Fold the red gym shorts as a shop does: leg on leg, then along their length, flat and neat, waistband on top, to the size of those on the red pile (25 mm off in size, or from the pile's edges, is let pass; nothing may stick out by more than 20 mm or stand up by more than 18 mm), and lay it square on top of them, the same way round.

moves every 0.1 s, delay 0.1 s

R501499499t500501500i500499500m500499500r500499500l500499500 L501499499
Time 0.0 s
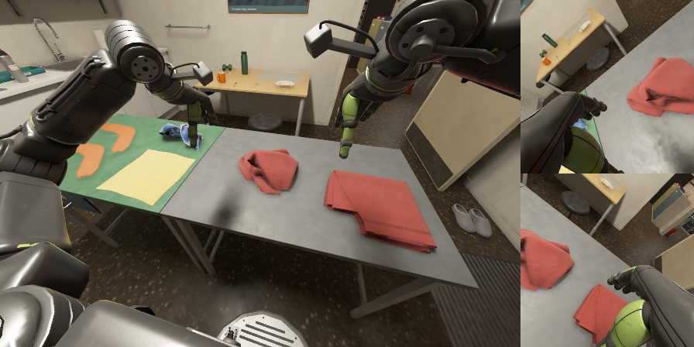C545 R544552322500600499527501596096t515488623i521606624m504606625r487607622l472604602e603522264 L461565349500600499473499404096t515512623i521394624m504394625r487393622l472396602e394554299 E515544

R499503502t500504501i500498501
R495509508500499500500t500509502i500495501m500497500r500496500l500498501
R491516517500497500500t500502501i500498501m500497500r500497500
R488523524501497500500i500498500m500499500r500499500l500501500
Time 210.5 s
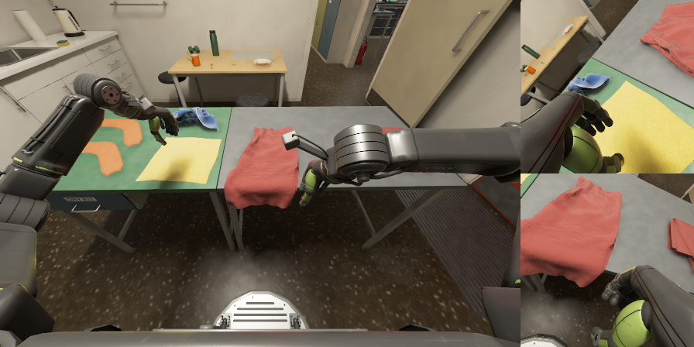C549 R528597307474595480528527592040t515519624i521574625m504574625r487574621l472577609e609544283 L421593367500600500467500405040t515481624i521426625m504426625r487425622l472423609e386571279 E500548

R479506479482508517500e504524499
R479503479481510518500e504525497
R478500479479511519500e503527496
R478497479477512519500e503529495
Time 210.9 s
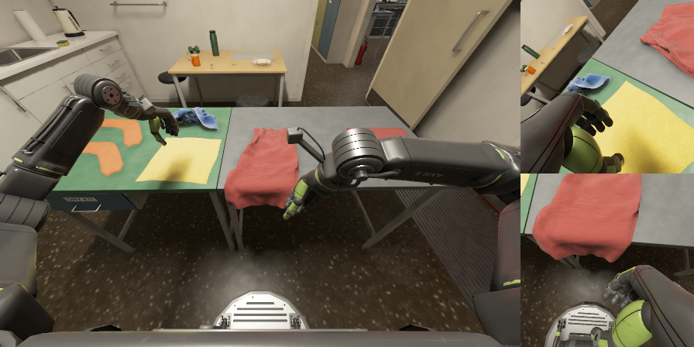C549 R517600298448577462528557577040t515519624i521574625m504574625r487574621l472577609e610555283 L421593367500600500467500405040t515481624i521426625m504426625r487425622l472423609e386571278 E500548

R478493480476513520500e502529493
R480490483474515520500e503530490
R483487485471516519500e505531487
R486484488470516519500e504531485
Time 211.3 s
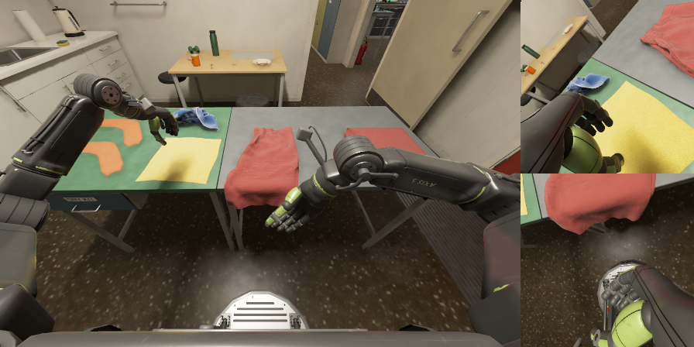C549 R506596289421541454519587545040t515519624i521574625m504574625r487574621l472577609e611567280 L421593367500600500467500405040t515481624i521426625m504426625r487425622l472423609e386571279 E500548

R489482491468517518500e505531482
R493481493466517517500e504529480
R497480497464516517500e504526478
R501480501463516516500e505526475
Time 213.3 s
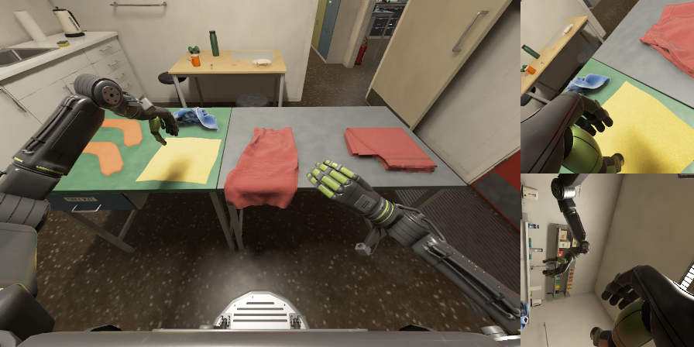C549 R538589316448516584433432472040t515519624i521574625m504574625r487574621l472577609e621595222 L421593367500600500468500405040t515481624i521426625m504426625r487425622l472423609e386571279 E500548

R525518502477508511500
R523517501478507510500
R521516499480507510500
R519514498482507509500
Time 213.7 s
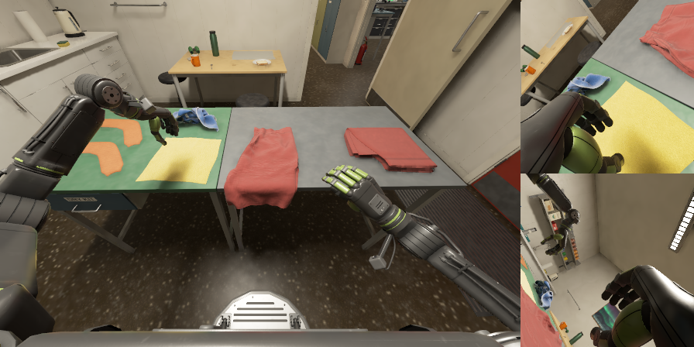C549 R550598317454538580445417508040t515519624i521574625m504574625r487574621l472577609e623591214 L421593367500600500467500405040t515481624i521426625m504426625r487425622l472423609e386572279 E500548

R516512497485506508500
R514511497487505508500
R512509497488504507500
R509507497490504505500
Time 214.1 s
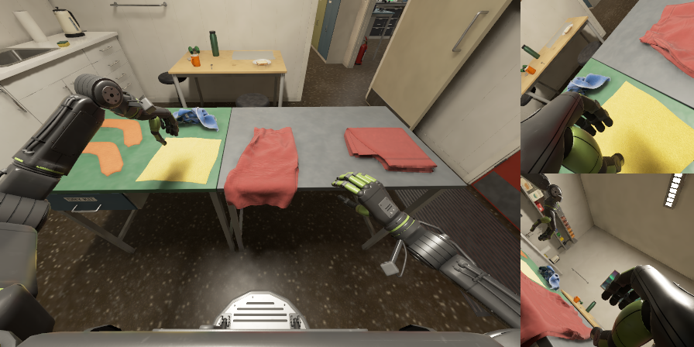C549 R558605316455551573459415534040t515519624i521574625m504574625r487574621l472577609e623588208 L421593367500600500467500405040t515481624i521426625m504426625r487425622l472423609e386571279 E500548

R507505498493503504500
R505504498495502503500
R504502498496501502500
R501501498498501501500
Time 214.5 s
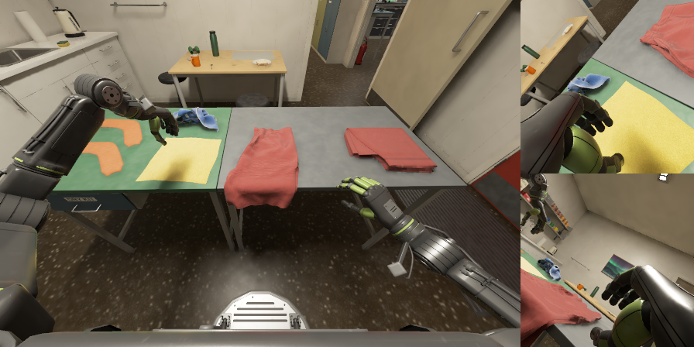C549 R561608315454557568466418546040t515519624i521574625m504574625r487574621l472577609e623586206 L421593367500600500467500405040t515481624i521426625m504426625r487425622l472423609e386571279 E500548

R500500499
hold
hold
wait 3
R499499500
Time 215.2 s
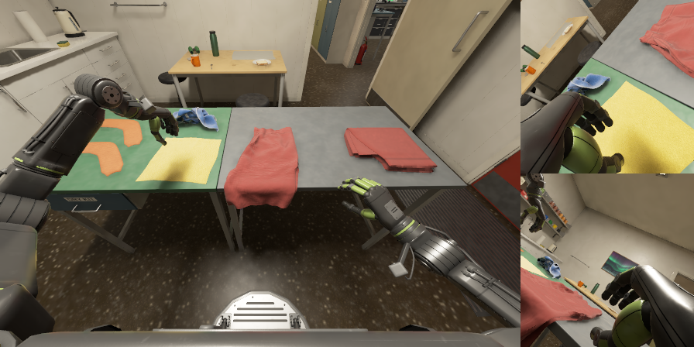C549 R561608315454557568468418548040t515519624i521574625m504574625r487574621l472577609e623586206 L421593367500600500467500405040t515481624i521426625m504426625r487425622l472423609e386571279 E500548

hold
hold
R499501500501499501500t500499500i500501500m500501500r500502500l500501500 L501500492503501498500t500501500i500499500m500499500r500499500l500499500
R499503500t500497500i500503500m500503500r500504500l500504500 L503502483506502497500t500503500i500497500m500496500r500496500l500497500
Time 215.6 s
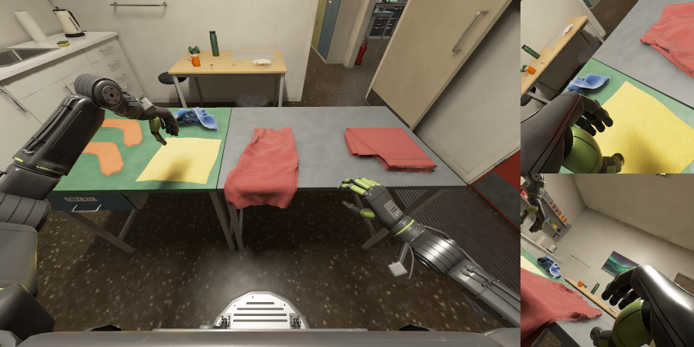C549 R561608315454557568468418547040t515519624i521574625m504574625r487574621l472577609e623586206 L421593367500600501467501406040t515481624i521426625m504426625r487425622l472423609e386571279 E500548

R498505501502499501500 L505505474510504495500
R497508501502499502500t500496500i500505500m500504500r500504500l500504500 L507506467513505494500t500505500i500495500m500496500r500496500l500496500
R497509501502498502500t500497500i500503500m500503500 L507507465513506493500i500497500r500497500
R497508502503498502500t500495500i500504500m500505500r500504500l500504500 L508508467513506493500t500505500i500496500m500496500r500496500l500496500
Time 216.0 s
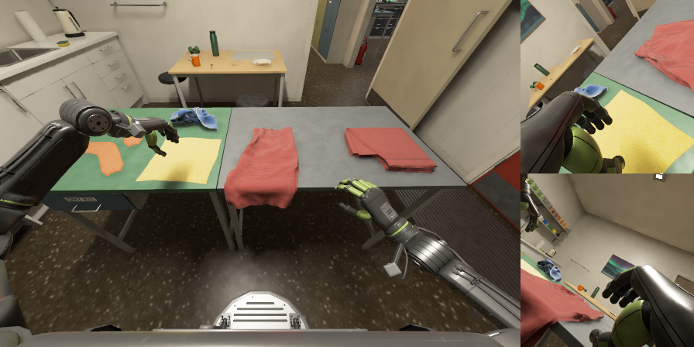C549 R560612316451554568469416545048t515515624i521579625m504578625r487579621l472581609e622588208 L424596356508598517462519409048t515485624i521422625m504421625r487421622l472419609e377575265 E500548

R497509502503498502500i500503500m500503500 L508509470513506493500i500497500
R498509502502498502500t500495500i500504500m500504500r500504500l500504500 L508510471513506493500t500504500i500496500m500496500r500496500l500496500
R498509503502498501500t500497500i500503500r500503500 L508510473513505492500t500503500i500497500m500497500
R497508503502499501500t500496500i500504500m500504500r500505500l500504500 L508510476512505493500t500504500i500496500m500496500r500496500l501496500
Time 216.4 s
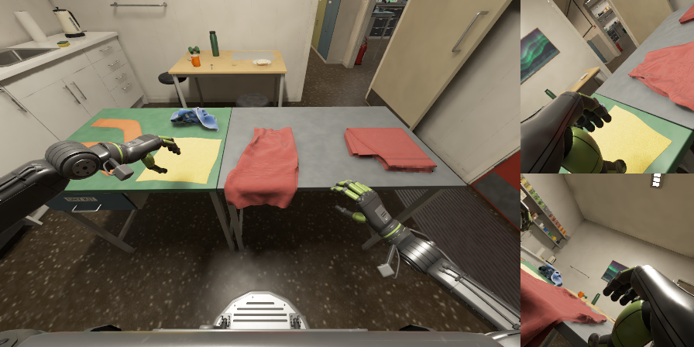C549 R559615317447550569470413540057t515510624i521583625m504583625r487583621l472586609e621592210 L427600343520591535458541419057t515489624i521417625m504417625r487417622l472414609e368570244 E500548

R497506502502499502500m500503500 L506509483510504495500l501498500
R498505501r500502500 L505506489507504496500l500498500
R499504501501499501500i500501500 L505505492506503496500t500501500i500499500
R499504501e501500505 L505505492506502496500
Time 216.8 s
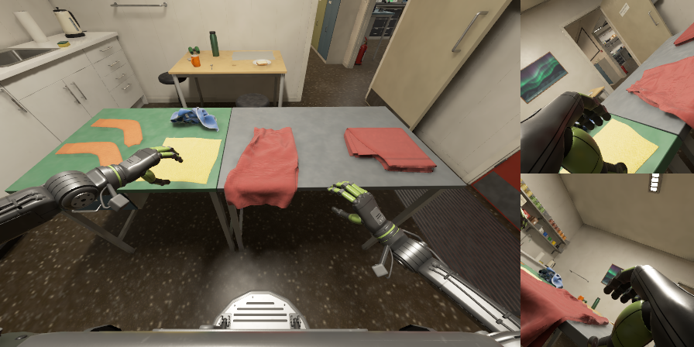C549 R558618318446547569471412537063t515508624i521586625m504586625r487587621l472589609e620595212 L430603337529584546457555428063t515492624i521414625m504414625r487414622l472411609e365561235 E500548

R498504501501499500500t500497500i500503500m500503500r500502500l500502499e501501505 L507506491506503497500t500503500i500497500m500497500r500497500l500498499
R498504502501499501500 L507507490507504496500
R498505502501499502500t500498500 L505509490508504495500
R497507502502498502500t500498500i500502500m500502500r500502500l500504499 L504512489509504494500t500502500i500498500m500498500r500498500l500496499
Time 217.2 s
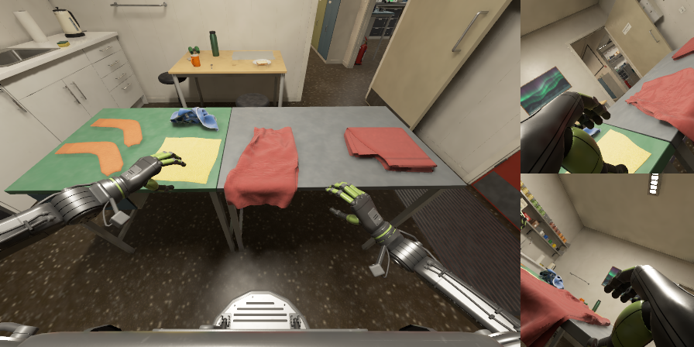C549 R557620319444545569472411536068t515505624i521588625m504589625r487589621l473588610e620596214 L432605333537576553458565436068t515495624i521412625m504412625r487411622l473412610e365564232 E500548

R495510503503498502500 L507517488511504493500t500502500
R494513504503498502500t500497500i500502500m500502500r500503500l500505498 L510522487512505492500t500503500i500498500m500497500r500497500l499495498e508531489
R493514505503497503500i500502500 L512526487511506491500i500498500
R492514505503497503500t500497500i500503500m500503500r500503500l500504499 L513528489511505490500t500503500i500497500m500497500r500498500l500496499
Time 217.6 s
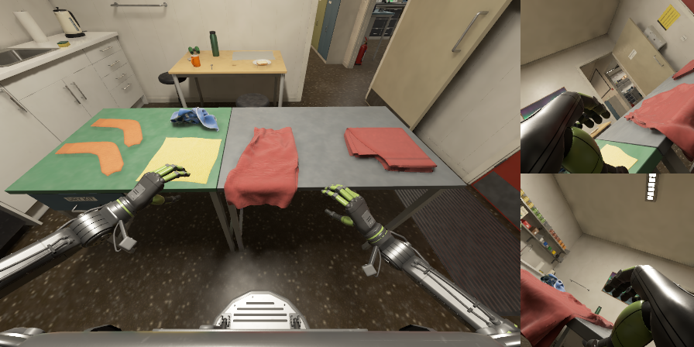C549 R555625320440540569474409531072t515503624i521590625m504590625r487591621l473591609e617601217 L436613328549562562462579451073t515497624i521410625m504409625r487409622l473409609e368577226 E500548

R492514505503497503500i500502500 L513531490511505490500
R492514504503497503500t500498500i500502500m500503500r500502500l499505498 L513532492511506490500t500502500i500498500m500498500r500498500l500495498
R492513504503498503500 L513533494511506490500
R493511504503498502500t500498500i500502500r500502500 L512530496510505492500t500501500i500499500r500498500
